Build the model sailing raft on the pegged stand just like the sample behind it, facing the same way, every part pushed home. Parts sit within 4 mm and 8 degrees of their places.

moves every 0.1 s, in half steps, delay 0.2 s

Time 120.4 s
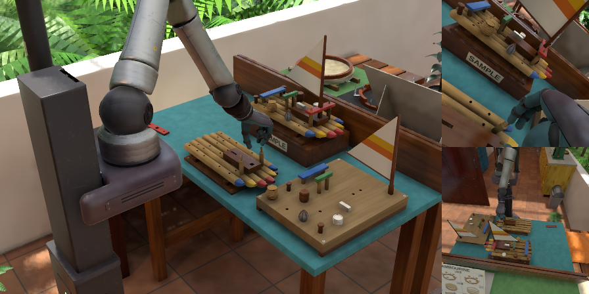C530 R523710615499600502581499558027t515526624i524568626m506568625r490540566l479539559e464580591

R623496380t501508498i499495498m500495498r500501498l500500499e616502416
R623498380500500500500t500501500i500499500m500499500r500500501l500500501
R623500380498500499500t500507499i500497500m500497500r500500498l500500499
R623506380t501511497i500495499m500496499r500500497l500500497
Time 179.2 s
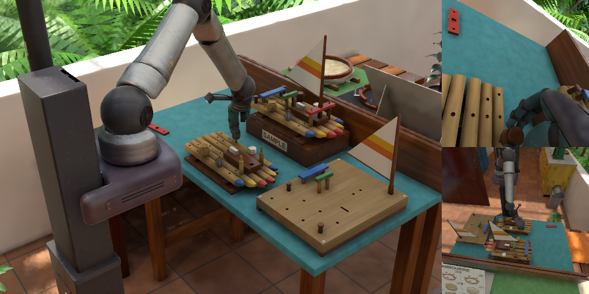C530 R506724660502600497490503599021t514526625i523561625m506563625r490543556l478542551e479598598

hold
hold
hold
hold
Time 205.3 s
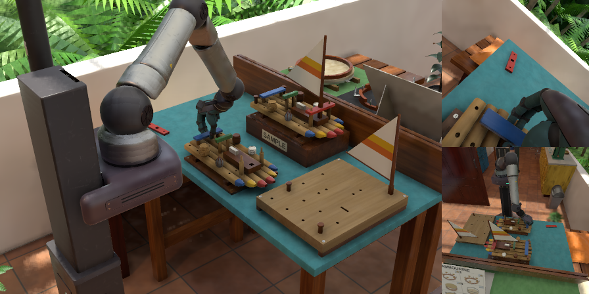C530 R483727664498600502441497580025t515527624i523567625m506567625r490542556l478542551e476603602

Rr500499504l501497503
Rt500498500r500497504l500498505
Rr500498505
Rm500501500r500500504l500500502
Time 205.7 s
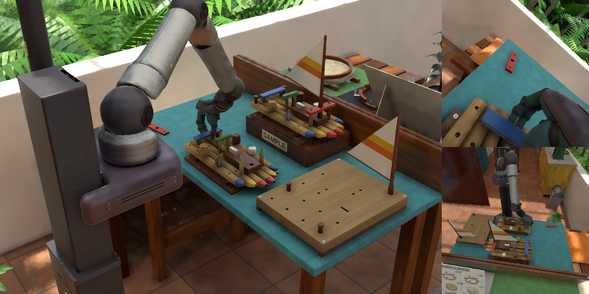C530 R483727664498600502441497580031t515524624i523570625m506570625r490542559l479539553e476603601

Rr500500504l501500502
R499492497
R499482497r500500502
R502464494500502500500l500500502
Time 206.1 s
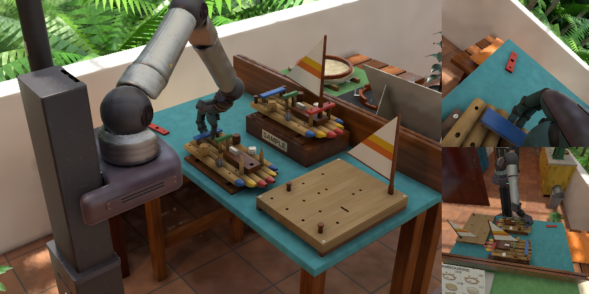C530 R483727664498600502441497580033t515523624i523570625m506571625r490540564l479539557e476603601

R505442491500504500500r500500501
R517426474500516500500
R534418451500532500500
R553426427500550500500
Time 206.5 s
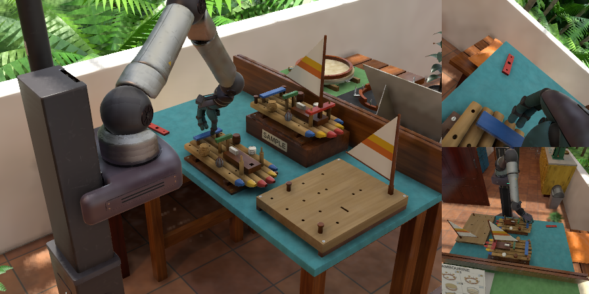C530 R484721663499600502442497581033t515523624i523570625m506571625r490540566l479539559e475599600

R567442411500566500500
R574462403498576499500
R576478397497582501500
R577488394497584501500
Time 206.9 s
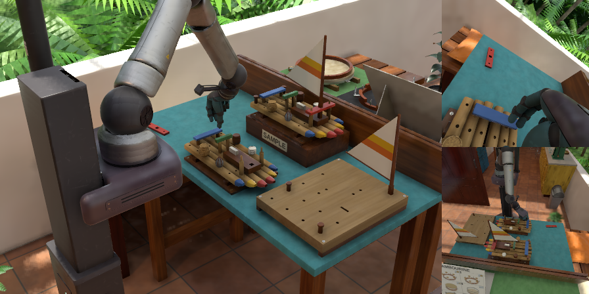C530 R492710652499600503467497594033t515523624i523570625m506571625r490540566l478539559e475586591

R577494394497584501500
R577498394498584499500
R577500394498584499500
R579500394498584499500
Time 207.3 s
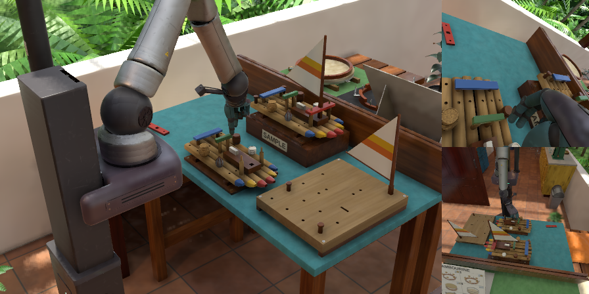C530 R505708636499600502514498599033t515523624i523570625m506571625r490540566l478539559e476578583

R581498395498584499500
R581498395498584499500e469504521
R579498394498584499500e472510526
R579502396498584499500e477518530
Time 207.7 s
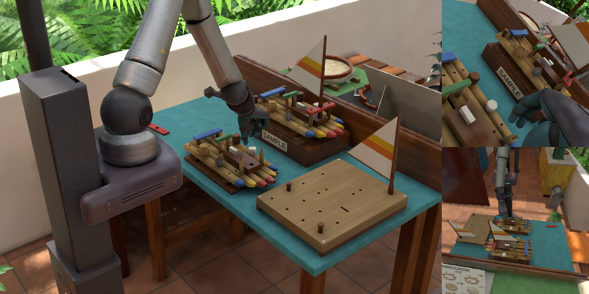C530 R520708617500600501562499578033t515523624i523570625m506571625r490540566l478539559e472576583

R580506399500586500500e486526533
R579520396500582500500e499540538
R578536398500578500500
R570554410500564500500
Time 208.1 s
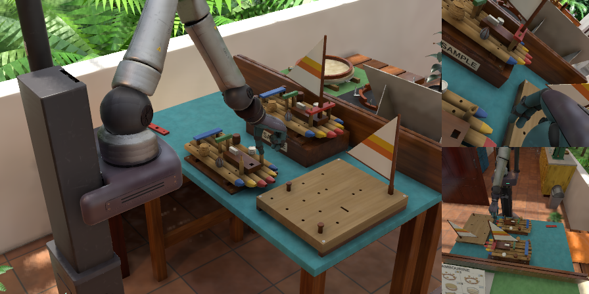C530 R531709602500600501589500546033t515523624i523570625m506571625r490540566l478539559e470578586

R554572430500544500500
R535578453498526499500
R517576474
R506564489
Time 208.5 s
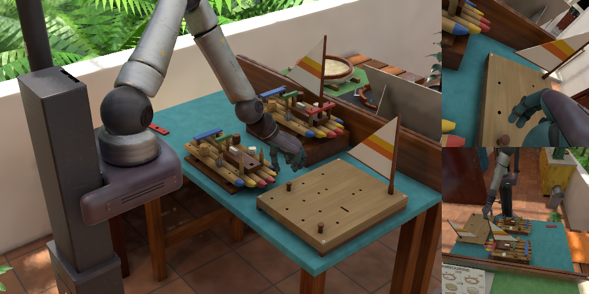C530 R543720588499600501599501513033t515523624i523570625m506571625r490540566l478539559e476591594

R501550496
R499534496
R499518497
hold
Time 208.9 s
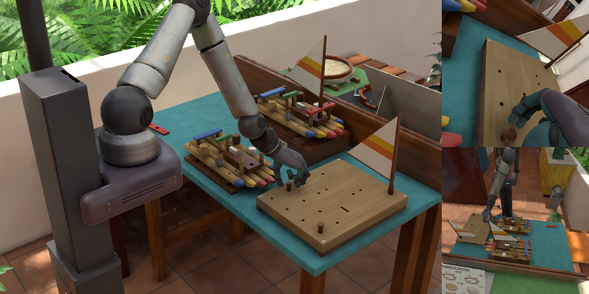C530 R544728587500600500599500510033t515523624i523570625m506571625r490540566l478539559e478598598

hold
hold
Rt500505500i500496500m500496500
hold
Ri500496500m500496500
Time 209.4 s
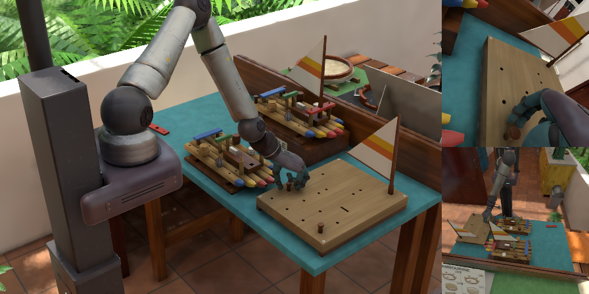C530 R544730587500600500599500510033t515523624i523570625m506571625r490540566l478539559e479601599

Rt500504500i500496500m500496500
Rt500504500i500496500m500496500
Ri500496500m500496500
Rt500504500i500496500m500496500
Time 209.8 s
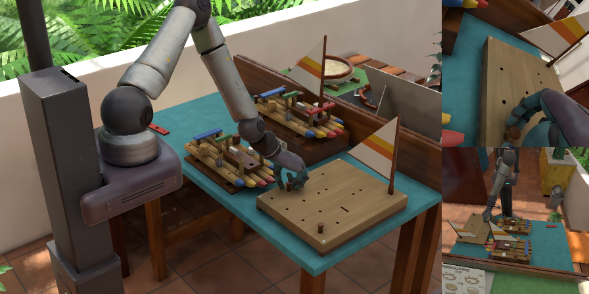C530 R544730587500600500599500511023t515528624i523566625m506567625r490540566l478539559e479601599

Rt500504500i500496500m500496500
Ri500495500m500496500
Rt500504500i500495500m500496500
Rt499504500i500495500m500496500
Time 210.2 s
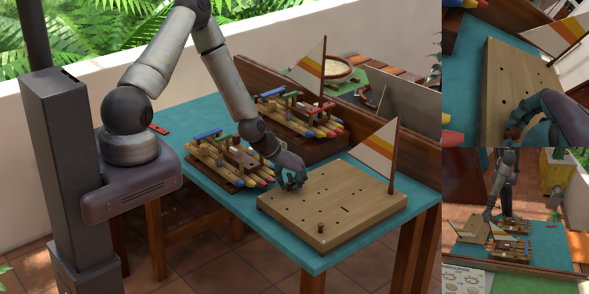C530 R544730587500600500599500511014t515533624i523561625m506561625r490540566l478539559e479601599

Rt500504500i500495500m500496500
Rt500499500i500500499m500495500
Rt500503499i499498499m500499499
Rt501508497i499496498m500498498r500500499l500500499
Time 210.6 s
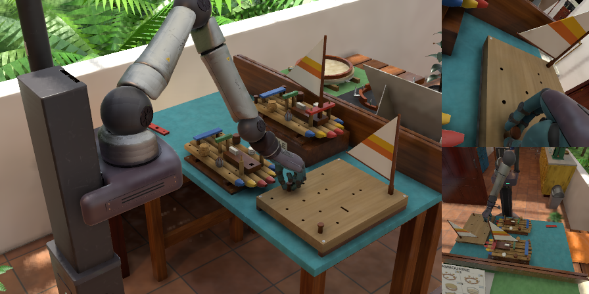C530 R544730587500600500599500511007t515535625i524557626m506557625r490540566l478539559e479601599

Rt501511497r500500497l501500497
R501498498
R501488498t501508498m500497499r500500497
R501478498i499495499r500500497l501501498
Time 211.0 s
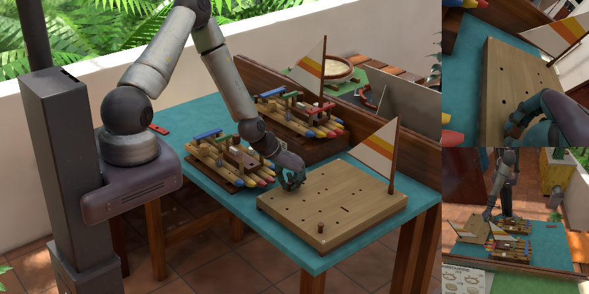C530 R544730587500600500599500510006t515536624i524556625m506557625r490540565l478539558e479601599

R499464496l501501498
R499452497
R497434503t501508497m500496498r500500497l500500498
R493420513t501509497l500500498
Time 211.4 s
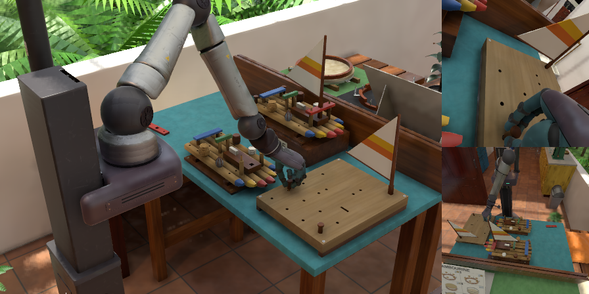C530 R544727587500600500599500510005t515536624i524556626m506557625r490540561l479540555e478598598

R485410542l500500498
R475410576i499495498r500501498l500501498
R463430612
R454456638
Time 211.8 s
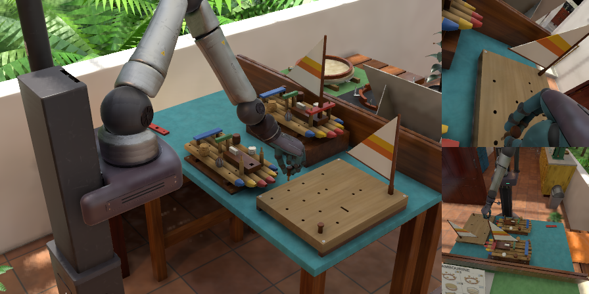C530 R542713591500600500599500510005t515537624i524556626m506557625r491540559l479540552e469585593

R447478653r499501499l500501499
R441490657
R434496657
R429498653t501510497i498495498r500501499e411548537
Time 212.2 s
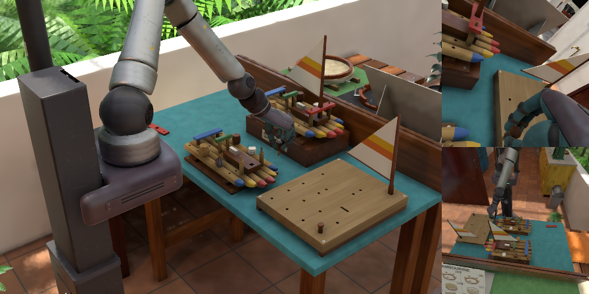C530 R535706613500600500599500510005t515537624i524555625m506557625r490541557l479541551e452587599

R423498649
R417498647t502511497i498494498m499495498r500502499
R410498642
R403498638
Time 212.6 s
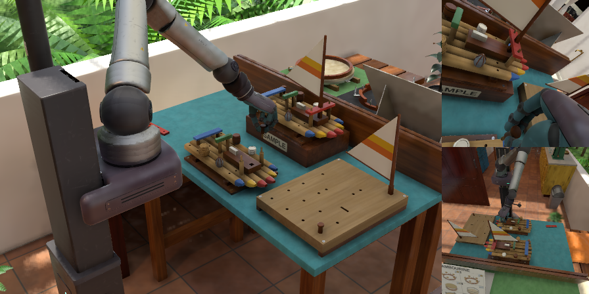C530 R524706638500600500599500510005t515537624i524556625m506557625r490542556l478542551e438594604

R396500633m500496498
R393508626
R402532610
R416560587
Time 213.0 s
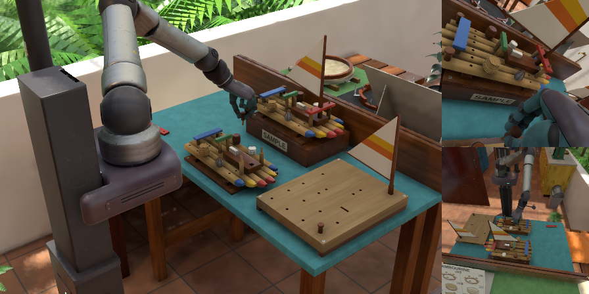C530 R510706659500600500599500510004t515537624i524556626m506556625r490543556l478542551e429601607

R444576557502500501500
R468578531
R485564512
R495546502
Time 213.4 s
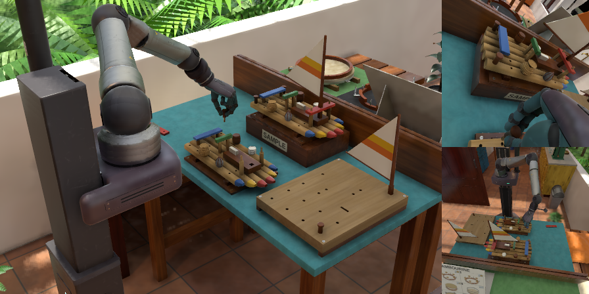C530 R495716676500600500599500510004t515537624i524556626m506556625r490543556l478542551e423616611

R498526499t500510496
hold
hold
hold
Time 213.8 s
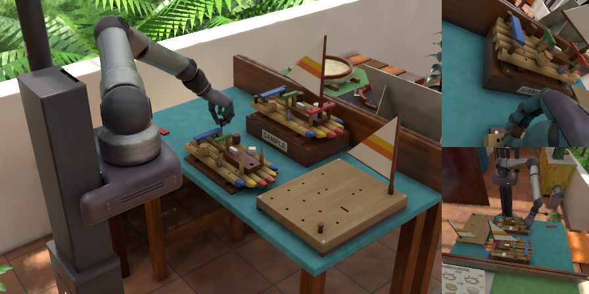C530 R494723677500600500599500510004t515537624i524556626m506556625r490543556l478542551e424621612

hold
R497502497503500492500
R495504496507500487500
R492504497
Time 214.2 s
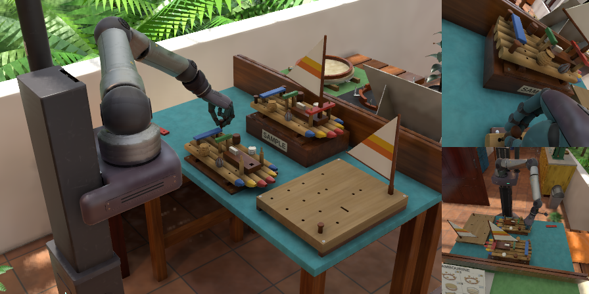C530 R494723677500600500599500510004t515537624i524556626m506556625r490543556l478542551e424621612

R495504496
R499504497
R501508496501500498500
R501508498
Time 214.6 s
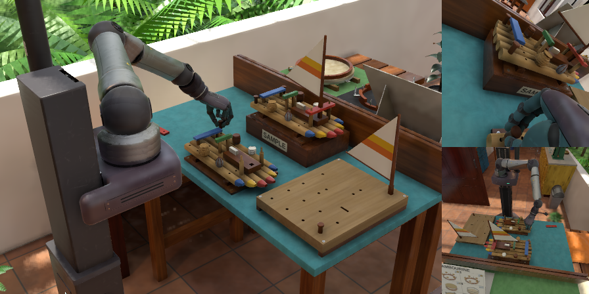C530 R494724677505600503599495510004t515537624i524556626m506556625r490543556l478542551e419624611

R499510497
hold
hold
hold
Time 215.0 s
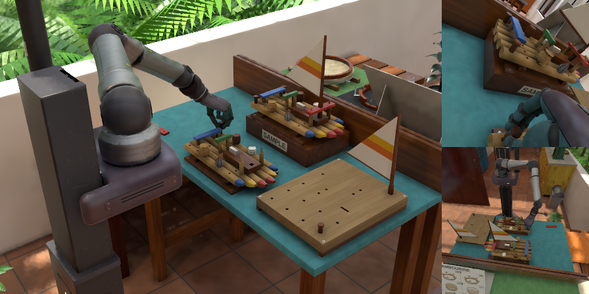C530 R494726677506600503599494510004t515537624i524556626m506556625r490543556l478542551e419626612

hold
R499506497
R501512498
R501518498
R501518498
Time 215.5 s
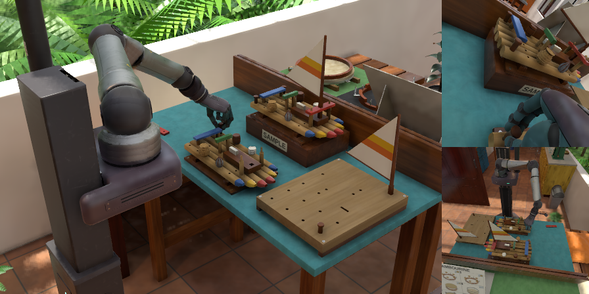C530 R494727677506600503599494510004t515537624i524556626m506556625r490543556l478542551e419626612

hold
R499506496
hold
hold
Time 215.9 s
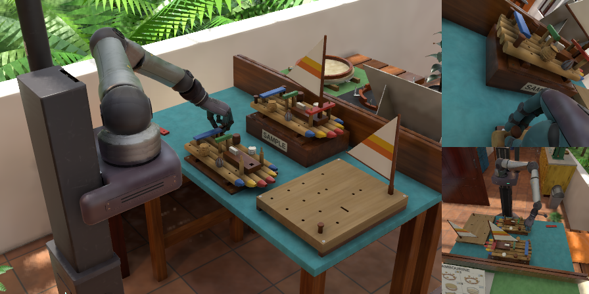C530 R494730677506600503599494510004t515537624i524556626m506556625r490543556l478542551e419628612

hold
Rt501507498i499495498m500497499
Rt500502499i500498499m500499499
Rt500499500i500501500m500501500
Rt500497500i500504500m500503500
Rt500495500i500505500m500505500
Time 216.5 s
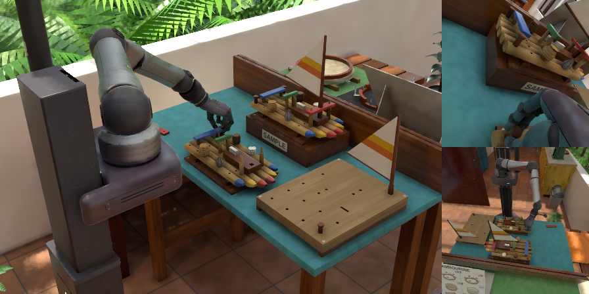C530 R494730677506600503599494510005t515536624i524556625m506557625r490543556l478542551e419629612

Rt500488500i500514499m500513500r500498504l500499504
Rt500491501i500511500m500510501r500499503l500499503
Rr500498507l501498506
Ri500501500r500499504l500499503
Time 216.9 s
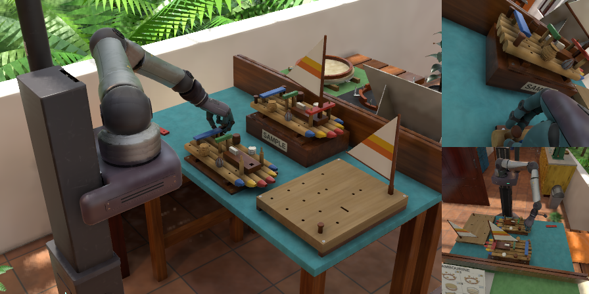C530 R494730677506600503599494510016t514531624i524562625m506562625r490543556l478541551e419629612

Rr500500504
Rr500500502l500500502
Rr500500502
Rr500500502
Rr500500502l500500502
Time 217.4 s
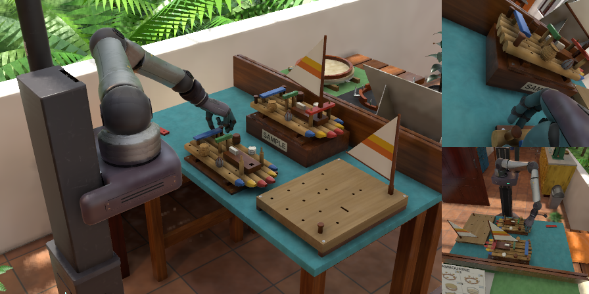C530 R494730677506600503599494510029t514525625i524569625m506569626r490541564l478539557e419629612

R501496498r500499501
R499486497r500499501
R499474497l501500501
R499450496
R504428489500498500500
R518408462500492500500
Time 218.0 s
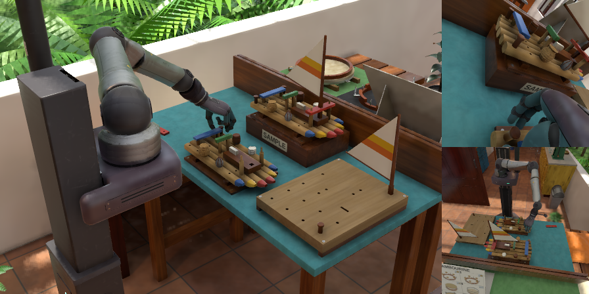C530 R494729677506600503599494510029t514525625i524569625m506569626r490540566l478539559e419627612

R531404428500484500500
R548418392499474502500
R560440366499464502500
R569466350497454501500
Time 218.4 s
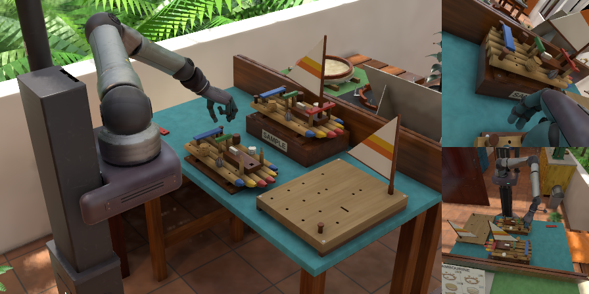C530 R496716672506600503599494514029t514525625i524569625m506569626r490540566l479539560e418615609

R569482344497448501500
R570492342497446501500
R568496342499444502500
R568496342499444502500e675426436
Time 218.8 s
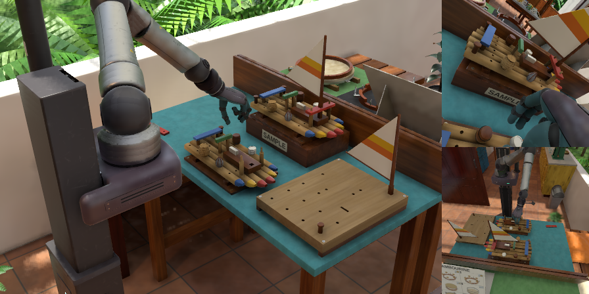C530 R507709650504600503593495536029t514525625i524569625m506569626r490540566l479539560e429594603

R567496344499444502500e674442427
R567496345499444502500e668460419
R567496345499444502500e659474414
R567498344499444502500e647488414
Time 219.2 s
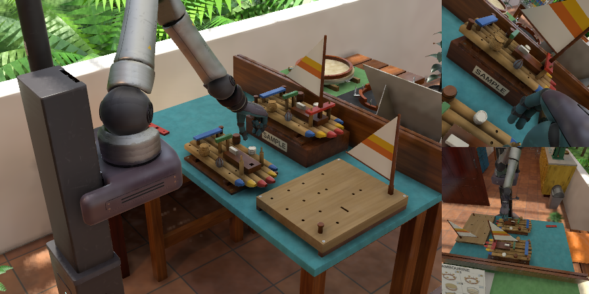C530 R519708624503600503577496563029t514525625i524569625m506569626r490540566l479539560e456581594

R568498342499444502500e632502419
R569500340497444503500e619516425
R569500338497446503500e609528430
R568502337497444503500e603538434
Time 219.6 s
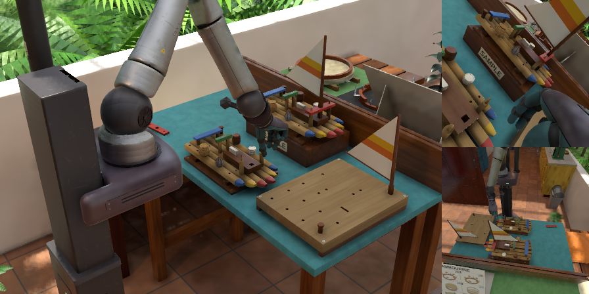C530 R532708597502600503550497586029t514525625i524569625m506569626r490540566l479539560e485579578

R568500337497444501500
R568502337497444501500
R567508339497446501500
R565522345497454501500
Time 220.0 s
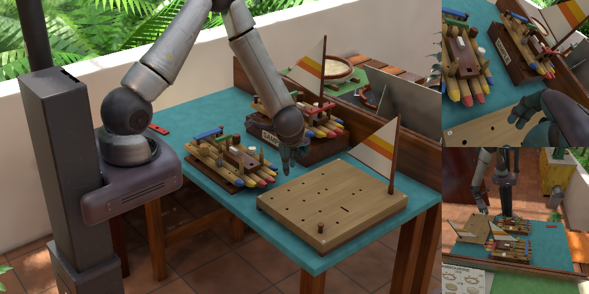C530 R544708571501600502521498598029t514525625i524569625m506569626r490540566l479539560e501585567

R562540354497462501500
R550560380498472499500
R537578413498482499500
R520582450
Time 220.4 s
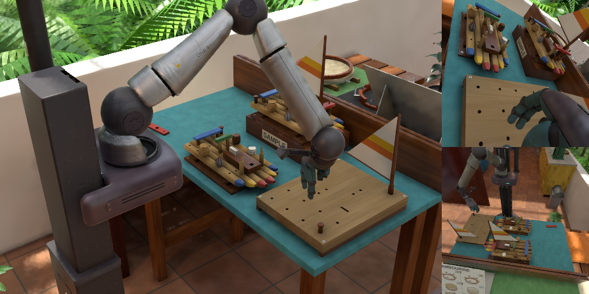C530 R554711549500600501498499600029t514525625i524569625m506569626r490540566l479539560e513594558

R509576475
R503560491
R499544497
R498526499
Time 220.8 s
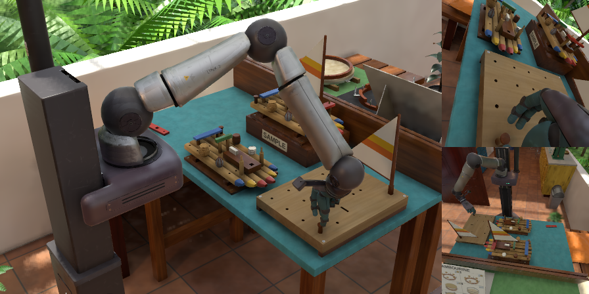C530 R559725538500600500490500599029t514525625i524569625m506569626r490540566l479539560e523609550

hold
hold
hold
hold
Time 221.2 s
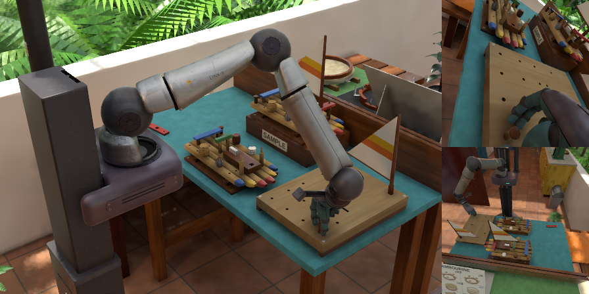C530 R559729538500600500490500599029t514525625i524569625m506569626r490540566l479539560e524612550

hold
hold
R497500501
R497500503
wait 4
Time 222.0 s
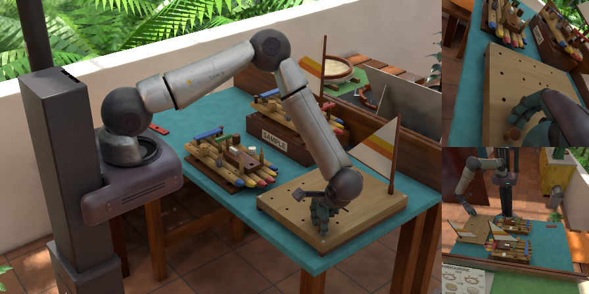C530 R559730538500600500490500599029t514525625i524569625m506569626r490540566l479539560e524612550

Rt501507500i500496501m501495500
hold
Ri500495500m500494499
Rt500506500i500493500m500494500
Rt500506500i500493500m500495500
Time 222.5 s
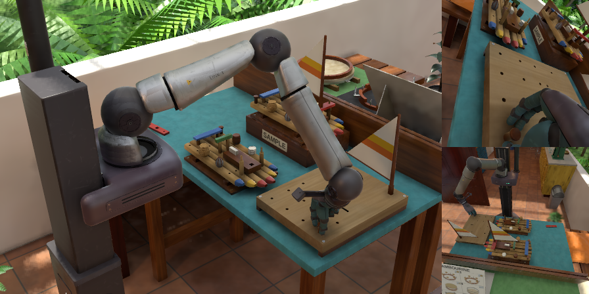C530 R559730538500600500490500599020t515530625i524565626m507565626r490540566l479539560e524612550

Rm500495500
Rt500506500i500493500m500494500
Rt500502500i500493500
Rt500501499i500493499m500500499
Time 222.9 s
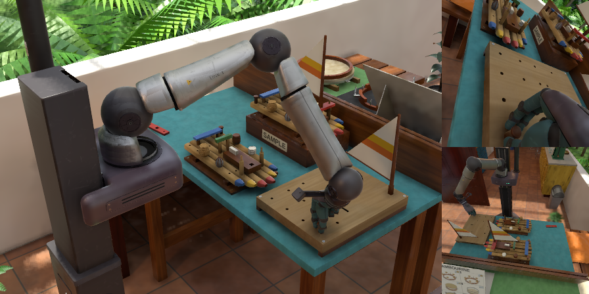C530 R559730538500600500490500599008t515536625i524558626m506559626r490540566l479539560e524612550

Rt500507497i499498498m500498498l500500499
Rt501513496i498498498m500496498r500500498l500500498
Rr500500497l500500497
R498492499t501510497i499497499
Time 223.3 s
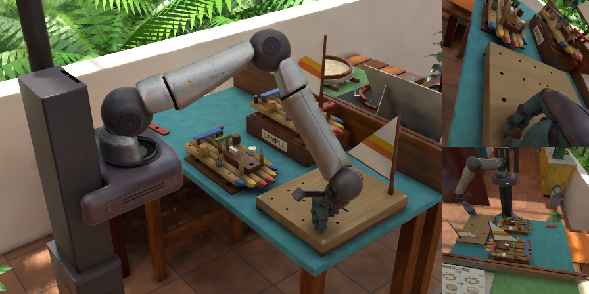C530 R559730538500600500490500599005t515536625i524554626m507558625r490540566l479539559e524612550

R498484499m499494497r500500497l501500497
R498470499i499495498r500500497
R498458499
R493442502m500495498r500500497l500500498
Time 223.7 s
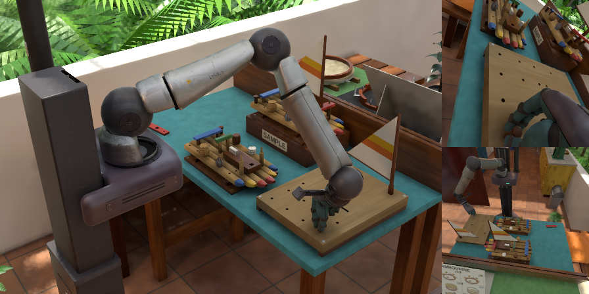C530 R559728538500600500490500599004t515538624i524556626m506558626r490540562l479539556e523611550

R486428510
R465424528
R433430553i499497499r500501498l500501498
R403448578
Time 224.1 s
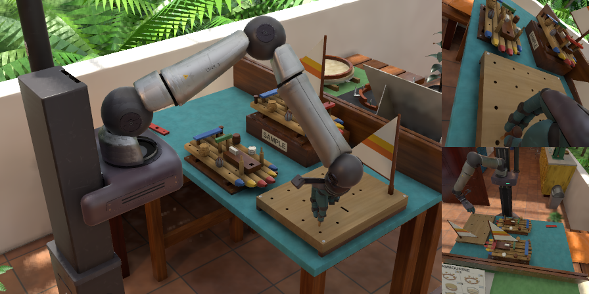C530 R558719539500600500490500599004t516537624i524555625m506558625r490540559l479540554e521605552

R383470597
R376486607i499496499m500494498r499501499l500501499
R372496612
R372498616l500501499
